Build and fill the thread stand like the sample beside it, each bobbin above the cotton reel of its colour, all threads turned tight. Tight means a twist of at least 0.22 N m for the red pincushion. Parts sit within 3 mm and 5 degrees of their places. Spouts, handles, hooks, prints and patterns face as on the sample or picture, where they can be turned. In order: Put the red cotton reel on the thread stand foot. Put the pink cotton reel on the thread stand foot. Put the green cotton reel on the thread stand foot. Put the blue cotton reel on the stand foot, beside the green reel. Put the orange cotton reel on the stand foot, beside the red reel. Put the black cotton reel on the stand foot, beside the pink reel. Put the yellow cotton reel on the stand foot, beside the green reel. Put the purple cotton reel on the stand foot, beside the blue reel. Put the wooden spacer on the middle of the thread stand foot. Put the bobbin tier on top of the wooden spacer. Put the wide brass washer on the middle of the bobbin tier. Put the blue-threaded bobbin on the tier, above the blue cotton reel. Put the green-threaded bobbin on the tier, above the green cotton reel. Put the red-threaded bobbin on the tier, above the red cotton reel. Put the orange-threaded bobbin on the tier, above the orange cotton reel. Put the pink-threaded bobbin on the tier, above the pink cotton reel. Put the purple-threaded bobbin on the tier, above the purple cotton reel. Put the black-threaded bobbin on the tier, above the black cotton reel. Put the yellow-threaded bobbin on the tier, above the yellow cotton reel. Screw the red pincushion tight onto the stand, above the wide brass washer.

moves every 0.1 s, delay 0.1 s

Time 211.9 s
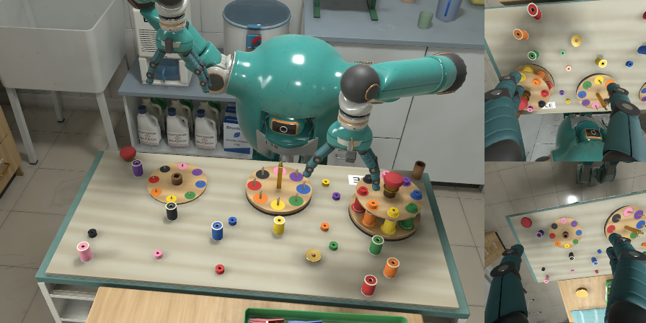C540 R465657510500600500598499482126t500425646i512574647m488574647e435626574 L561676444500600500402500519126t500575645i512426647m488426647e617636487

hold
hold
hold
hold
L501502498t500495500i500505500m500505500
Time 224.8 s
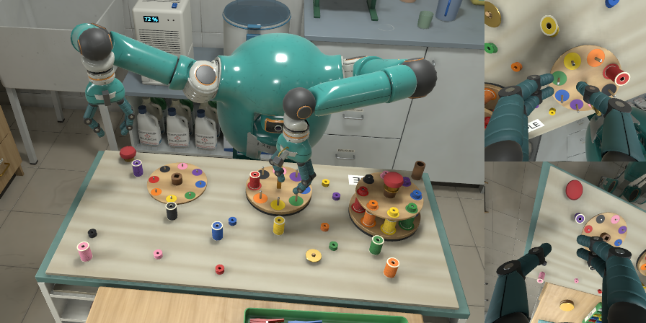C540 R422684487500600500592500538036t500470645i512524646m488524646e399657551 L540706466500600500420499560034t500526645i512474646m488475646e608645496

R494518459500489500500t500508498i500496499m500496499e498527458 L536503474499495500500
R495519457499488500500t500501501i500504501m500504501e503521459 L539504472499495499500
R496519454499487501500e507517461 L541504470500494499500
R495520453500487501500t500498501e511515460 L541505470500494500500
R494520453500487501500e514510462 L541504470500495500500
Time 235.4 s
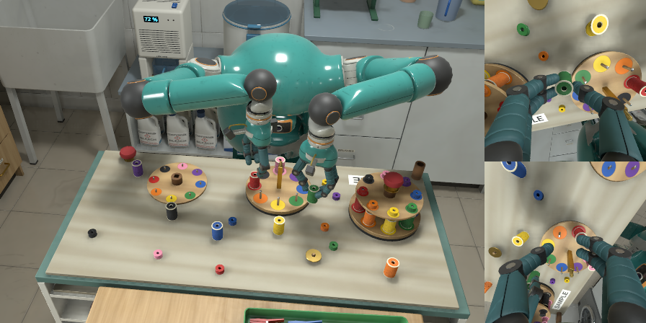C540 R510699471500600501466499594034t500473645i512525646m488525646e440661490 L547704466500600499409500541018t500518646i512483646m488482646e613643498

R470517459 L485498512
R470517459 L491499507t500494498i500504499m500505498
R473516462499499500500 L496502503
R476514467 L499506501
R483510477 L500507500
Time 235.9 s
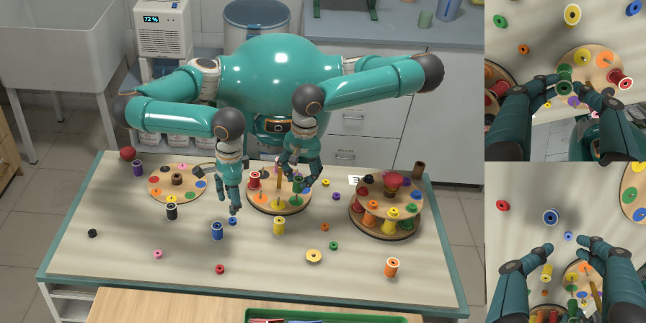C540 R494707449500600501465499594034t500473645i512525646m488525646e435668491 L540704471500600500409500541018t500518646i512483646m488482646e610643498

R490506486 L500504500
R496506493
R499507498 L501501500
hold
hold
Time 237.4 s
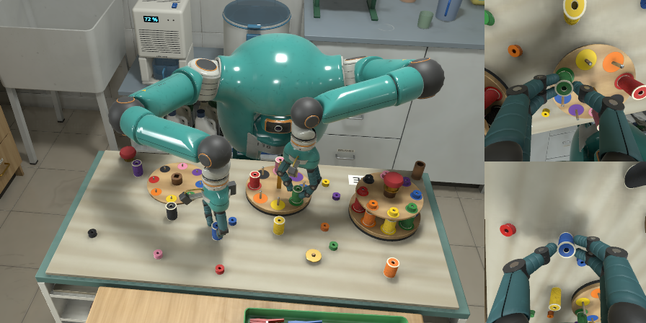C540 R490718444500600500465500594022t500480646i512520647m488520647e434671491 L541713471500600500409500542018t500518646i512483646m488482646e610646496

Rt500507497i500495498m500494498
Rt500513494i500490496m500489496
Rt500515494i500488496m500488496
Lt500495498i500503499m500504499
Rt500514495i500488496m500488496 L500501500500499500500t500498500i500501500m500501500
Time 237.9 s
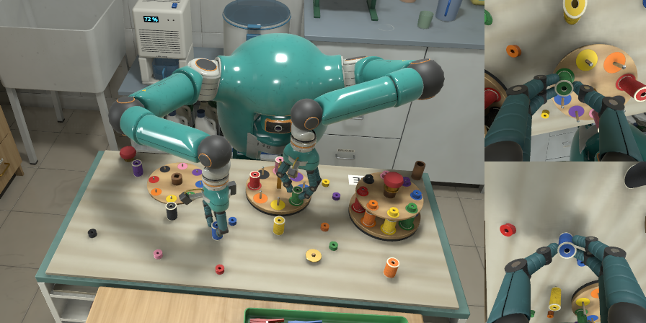C540 R490718444500600500465500594018t500483644i512518646m488517646e434671491 L541714471500600500409500542018t500518646i512483646m488482646e610646496

Lt500501500i500499500m500499500
R501497500i500489496m500489496 L500500500500499500500t500502500i500498500m500498500
R502494501 Lt500503500i500496500m500497500
R505490504 L500499500t500504500i500495500m500496500
R510487507t500513495i500490497m500490497 L500497500t500506500i500493500m500493500
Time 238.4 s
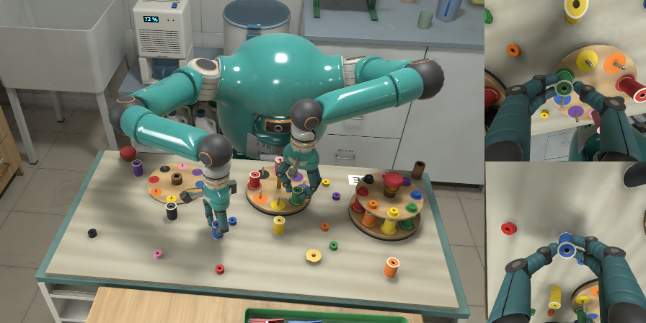C540 R491716444500600500465500594017t500483645i512518646m488517646e434670491 L541714471500600500409500541024t500521646i512480647m488480646e610646496

R516485511 L500490500i500495500m500496500
R521483514t500512496 L501485499
R526484517i500490497 L503485497500501500500m500499500
R529486520 L507489493
R530487521t500511496i500491497m500491497 L515492484
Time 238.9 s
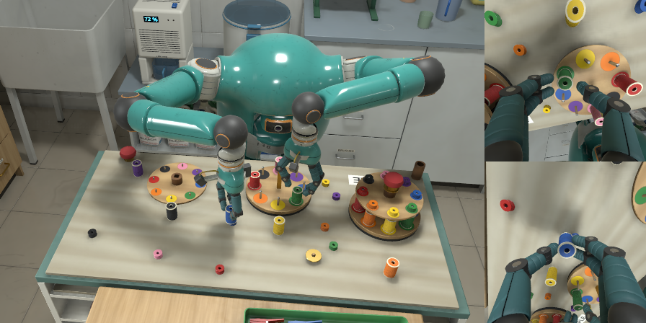C540 R501707452500600500465500594018t500482645i512518646m488517646e440666489 L542708470500600500409500542034t500526646i512475647m488475646e611644497

R531487520 L523493475
R531487520t500510496i500492497m500492497 L531497467500501500500e513505501
R531487520500499500500e520481498 L536501461
R531487521e519477501 L538504459
R530487521 L538506459
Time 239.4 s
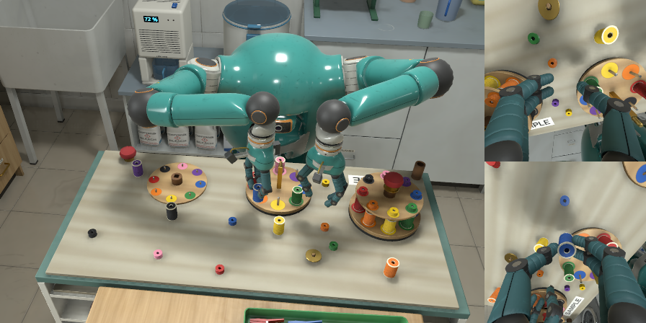C540 R518700463500600500465500593018t500482645i512518646m488517646e451658487 L557706454500600500409499542035t500526646i512475647m488475646e618648497

R530488520 L537506459
R531490520 L538505458
R530495520 L538505459
R529500520 L537505460
R527506518 L533504462
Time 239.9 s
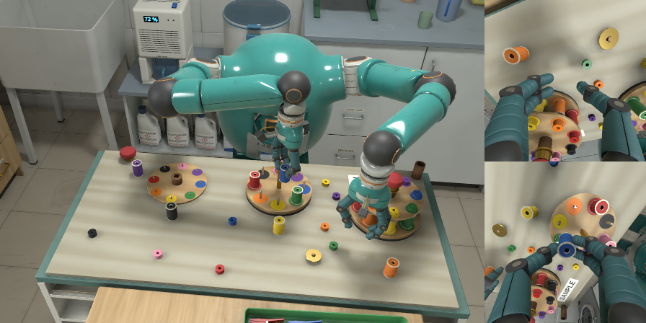C540 R535696475500600500465500594018t500482645i512518646m488517646e464654486 L579709432499600501409499542035t500526646i512475647m488474646e617656494

R523511516 L529504467
R518514513 L521503476
R513514510 L513502486
R508511506 L506504493
R505508503 L502506498
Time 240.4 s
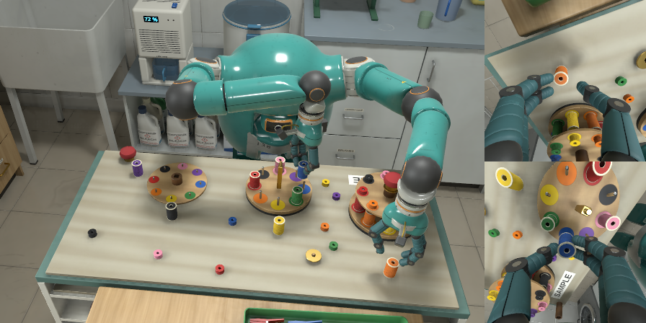C540 R545702482500600500465500594018t500482645i512518646m488517646e472655484 L591711419499600501409499542035t500526646i512474647m488474646e611661490

R502507501
R500507500 L500501500
R500506500
R500504500
hold
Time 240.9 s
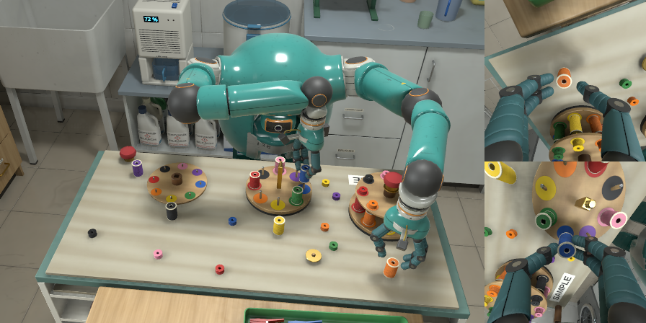C540 R546705483500600500465500594018t500482645i512518646m488517646e472657484 L591712418500600500409500542035t500526646i512474647m488474646e611662490

hold
hold
R500502499 L500505500500501500500
R501505499 L500510500t500497500i500503500m500503500
R501508500 L501512500t500495499m500502500
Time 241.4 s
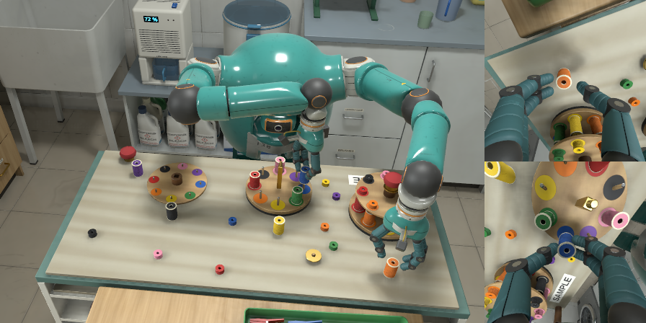C540 R546707482500600500465500594018t500482645i512518646m488517646e472658484 L591714418500600500410500543034t500526646i512475647m488475646e612663490

R500509501 L501511500i500503500m500503500
R500512501 L500508500t500494500i500505500m500505500
R500514500 L500504500i500505500
R501511500 L500502500t500496500i500505500m500505500
R500507500 Lt500499500i500501500m500502500
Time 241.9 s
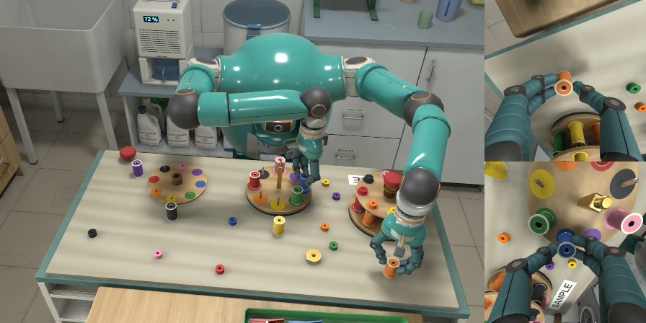C540 R546713482500600500465500594018t500482645i512518646m488517646e472661483 L591718418500600500410500543021t500519646i512481647m488480647e613664489

R500504500 Lt500493497i500505498m500505498
Lt500486494i500509496m500510496
Lt500485494i500510496m500511496
hold
R500500500 Lt500489496i500508498m500510497
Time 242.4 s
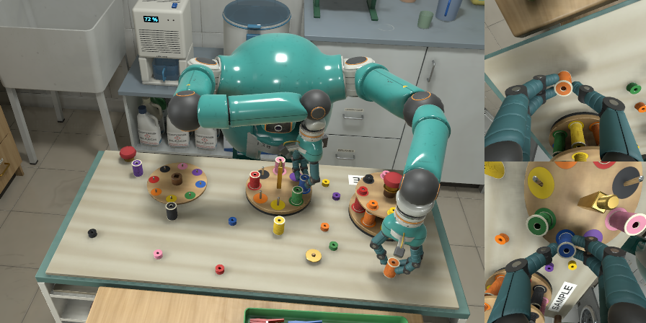C540 R546713482500600500465500594018t500482645i512518646m488517646e472661482 L591718419500600500410500543018t500517645i512483646m488481646e613664489

hold
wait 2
R500501500500499500500i500493498
Rt500504498i500497499m500497499 Lt500491497i500506498m500508498
R501501500500499500500t500499500i500501500m500501500 L498499501
Rt500498500i500502500m500502500 L496497503i500505498
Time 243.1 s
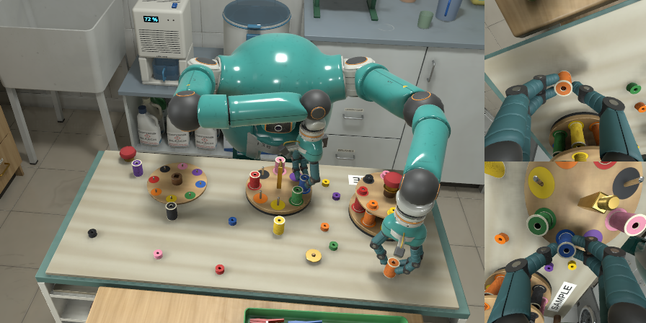C540 R546713482500600500464500593019t500482645i512518646m488517646e472661482 L591718419500600500410500543018t500517645i512483646m488481646e613664489

R500500500t500497500i500503500m500503500 L492495507t500492497
R500497500t500496500i500504500m500504500 L487494510500501500500
R500490500t500494500i500506500m500506500 L481493514m500507497
R500484500i500504500 L476493518500502500500i500505499m500507498
R499483500 L473493521500502500500
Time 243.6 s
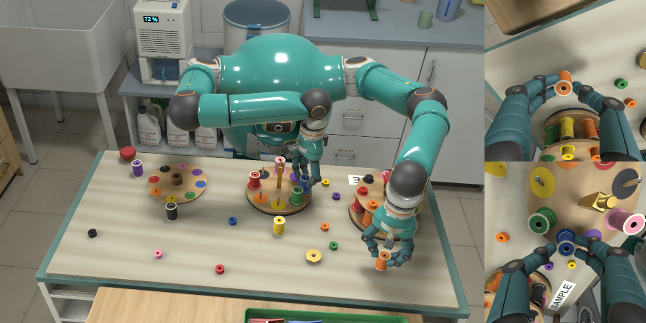C540 R546711482500600500463500593030t500476645i512524646m488523646e472659483 L584715424500600500410500544018t500517645i512483646m488481646e616660491

R498484499500501500500 L471494523500502500500
R493476498 L470495523500502500500
R487468497500501500500i500500501 L470495523500502501500
R478466494 L470494523501502501500
R469470492 L470495523501502500500
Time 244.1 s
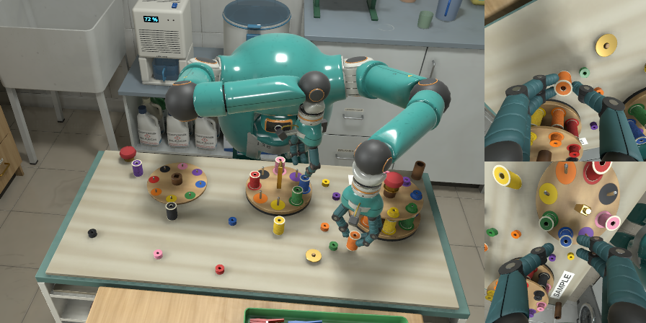C540 R542697481500600500464500593034t500474645i512525647m488525646e468653486 L568712436500600499412500548019t500517645i512483646m488480646e615656493

R461482490 L470495523500502500500e491490501
R456494488500501500500e461495511 L470495523500502500500e490489501
R453504488e457496514 L470495522501502500500
R451510487e456504514 L470494522501502500500
R451515487e459511513 L471495523500502500500
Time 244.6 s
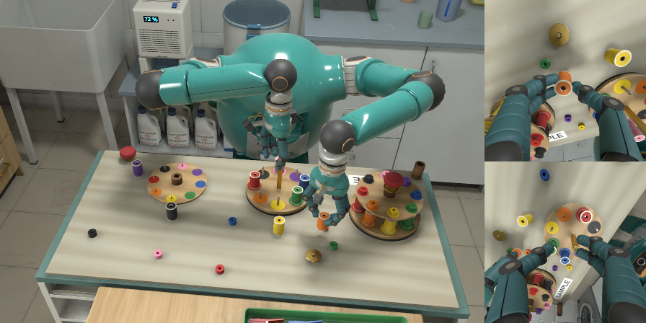C540 R519692475501600500465500594034t500474645i512525647m488525646e446652492 L551709448500600500414500551018t500517645i512483646m488480646e609651493

R451515487500501501500 L471495523500502501500
R452515488 L470495523501502501500
R451515488 L470495523501502500500
R451515487 L470495523500502500500
R451515487 L471496523500502500500
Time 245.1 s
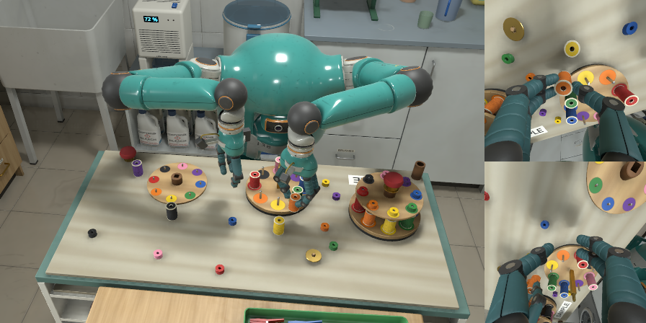C540 R492700468500600500466500594034t500474645i512525647m488525646e425660501 L534706460500600500416500554018t500517645i512483646m488480646e600648493

R451515487 L472496521500502500500
R452514488500501500500e476505523 L473496520500502500500
R457513489 L478497517
R463511490 L483498513500501500500
R473508493 L489499509
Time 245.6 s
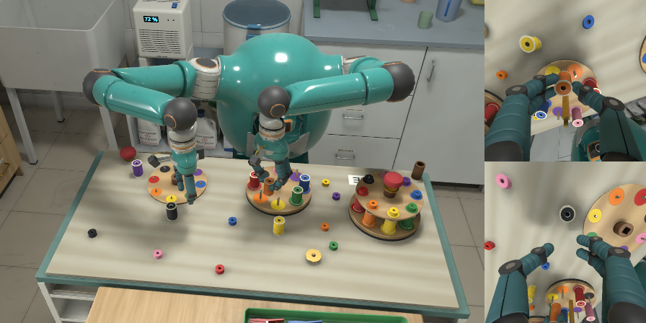C540 R467708461501600500467500594034t500474645i512525647m488525646e413664512 L520704471500600500418500557018t500517645i512483646m488480646e590646493

R484505496 L493499505e494497502
R493506498 L497503503e497498501
R498507499 L499506501e500501500
L500506499
R501502500 L501504499
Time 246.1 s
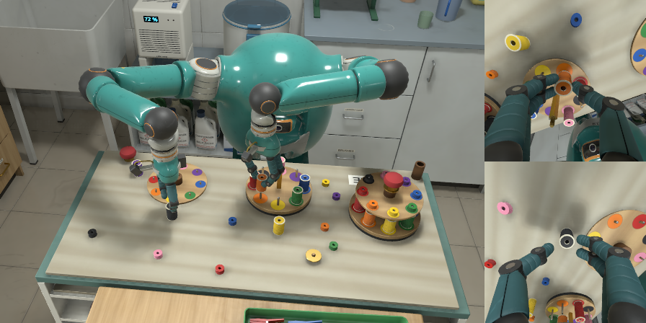C540 R461712459501600500467500594034t500474645i512525647m488525646e411665514 L517706473500600500418500557018t500517645i512483646m488480646e589645494

L500502500
L500501500t500493498m500508497
hold
hold
R499504501 L500501500500501499500
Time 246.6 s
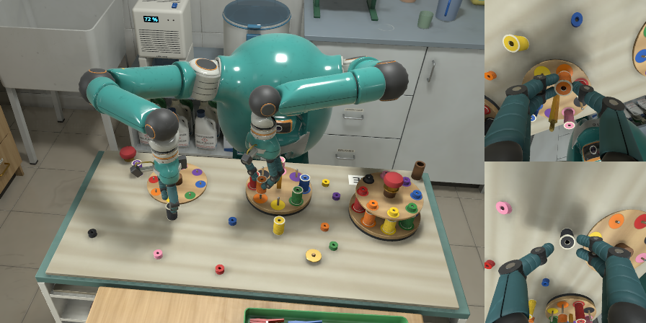C540 R461712459500600500467500594034t500474645i512525647m488525646e411665514 L517706473500600500418500557019t500518645i512483646m488481646e589646493

R498509502t500503501i500497500m500498501 L499503500
R498511501t500503500i500496499m500498500 L499506501
R500511500t500502500m500498500 L500508501i500504498m500506498
R500508500t500505500i500495500m500495500 L500511500
R500504500 L500514499i500504499
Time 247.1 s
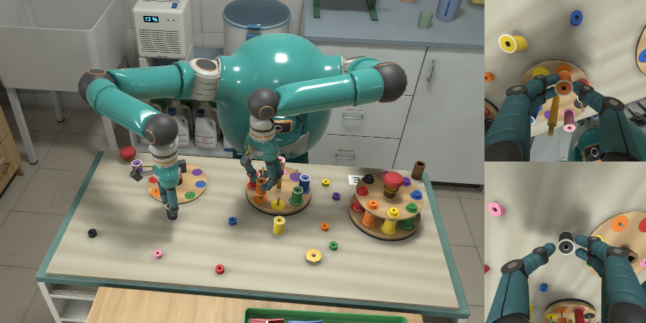C540 R460717460500600500467500594029t500476645i512522646m488523646e410667514 L517709473501600500419501558019t500518645i512483646m488481646e588647493

Rt500505500i500496500m500495500 L500512500m500507498
Rt500501500i500499500m500499500 L500507500
Rt500508497i500494498m500494498 L500503500
Rt500514494i500489496m500489496
Rt500516493i500488495m500488495 Lt500491497i500505498m500508498
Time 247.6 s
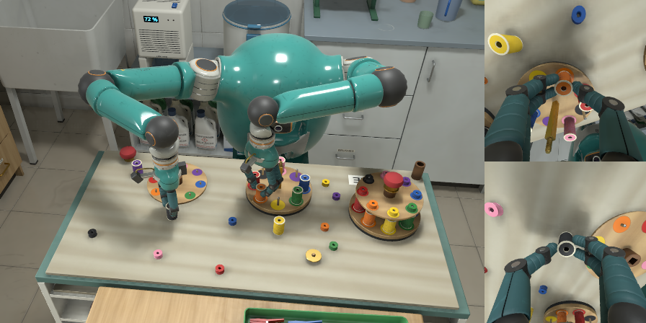C540 R460717460500600500467500594019t500482645i512518646m488519646e410667514 L517713473501600500419501558019t500518645i512483646m488481646e588649492

Rt500514494i500488496m500488496 Lt500490496i500506498m500509497
Rt500514495 Lt500492497i500505498m500507498
Rm500488496 L500501500500499499500t500498499i500502499m500502499
Lt500501500i500499500m500499500
R502498501 L500501500500499500500t500502500i500498500m500498500
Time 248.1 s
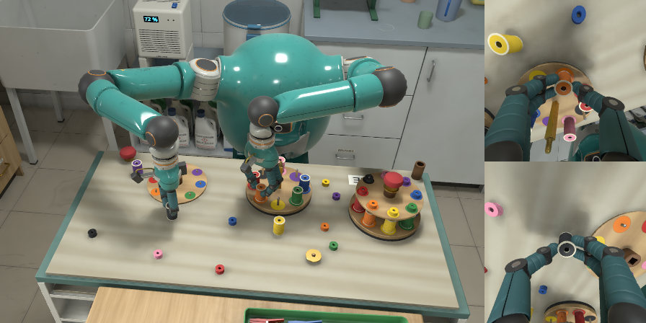C540 R460717460500600500467500594017t500483645i512517646m488518646e410667514 L517713473502600500418502557019t500518645i512483646m488480646e588649492

R505496503 Lt500503500i500496500m500497500
R510493506t500513495i500490497m500489497 L500500500t500505500i500495500m500496500
R515490509 L500497500t500507500i500494500m500495500
R522488513m500490497 L500490500m500498500
R528488517t500512496 L501484500m500499500
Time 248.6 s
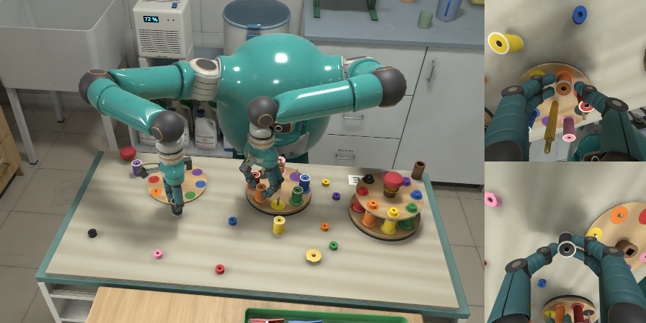C540 R466714463500600500467500594018t500483645i512517646m488518646e412665513 L517713473502600500418501557032t500525645i512476646m488475646e588648492

R531487519t500511496i500491497e510491491 L502485496500502500500
R533487520500501500500e512491489 L505489489500506500500
R533488520t500511496m500491497e514491488 L510494476500510501500
R533489520t500510496i500492497 L516499463500514501500
R533488520 L519505457500516501500
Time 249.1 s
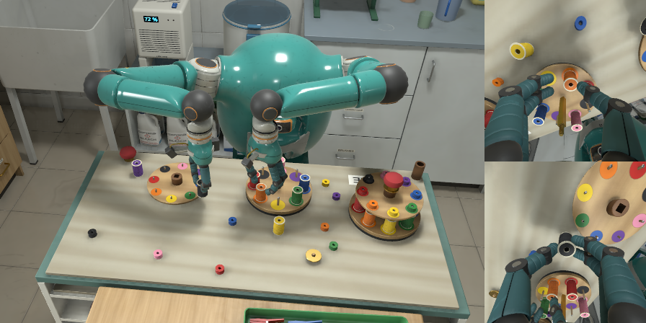C540 R483707474500600499468500595018t500482645i512517646m488518646e418661507 L521707465501600500425501566035t500527645i512475646m488475646e590649491

R533488520 L519510458500516500500e504514494
R534488520m500492497 L514510468500512500500
R534488520 L508507481500507500500
R533490520 L504506492499504500500
R533493520 L501506498
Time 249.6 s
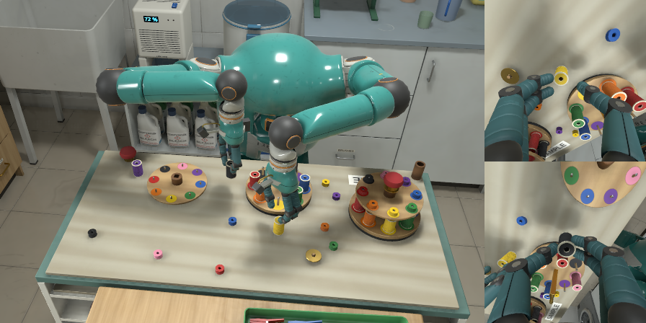C540 R501700485500600500468500595018t500482645i512517646m488518646e431655499 L528711449500600501440500580035t500527645i512475646m488475646e591655489

R532498520 L500505500
R529502518e525491490
R523506514
R518508511
R511508507
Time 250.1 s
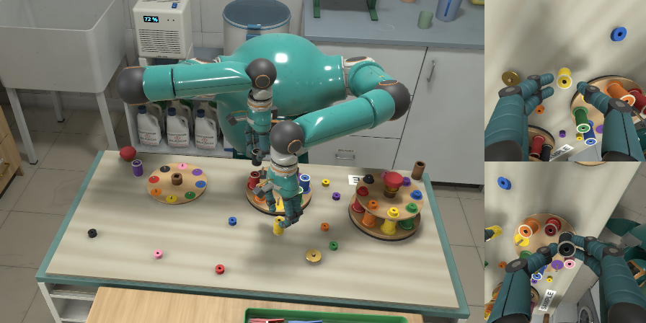C540 R516701495500600500468500595018t500482645i512517646m488518646e443651493 L528713449500600500441500581035t500527645i512475646m488475646e591656489

R507507504
R503507502
R500507500
R500506500
R500504500
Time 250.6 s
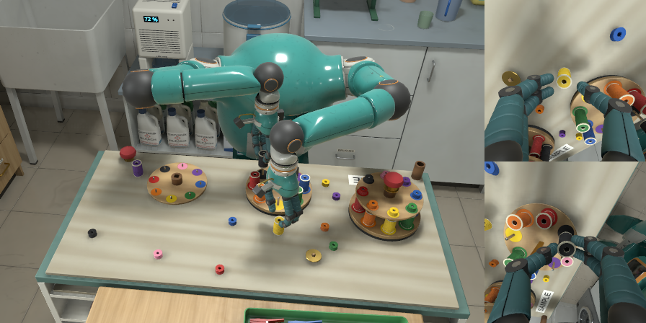C540 R519705496500600500468500595018t500482645i512517646m488518646e445653492 L528713449500600500441500581035t500527645i512475646m488475646e591656489

hold
hold
hold
R500502500 L500505500
R500504500501500500500 L500510500t500497500i500503500m500503500
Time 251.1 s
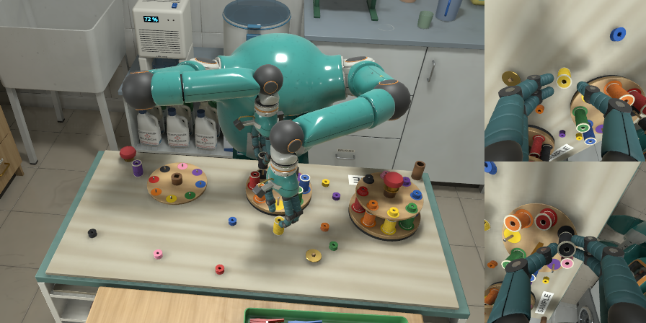C540 R519706496500600500468500595018t500482645i512517646m488518646e445653492 L528713449500600500441500581035t500527645i512475646m488475646e591656489

R500506500 L501512500t500496499i500502500
R500508500 L501510500t500498500
R500512501 L500507500t500496500i500504500m500504500
R501514501 L499504500i500504501
R501511500 Lt500496501m500504501
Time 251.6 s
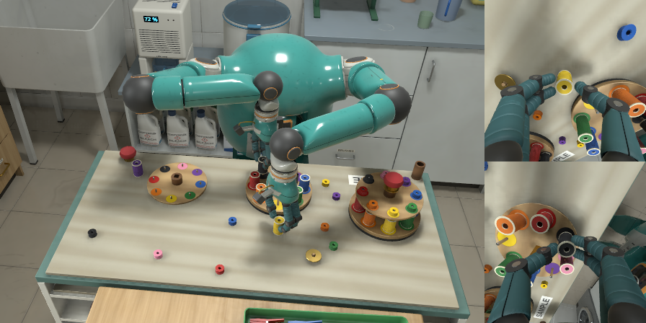C540 R519711497500600501468499595018t500482645i512517646m488518646e445656490 L528718449500600500441500581025t500522645i512479646m488479646e592658488

R500507500 Lt500496500i500504500m500504500
R500504500 Lt500498499m500502499
L500500500t500490496i500509497m500508497
Lt500484494i500513496m500512496
Rt500512496i500492497m500491497 Lt500484494i500512496m500512496
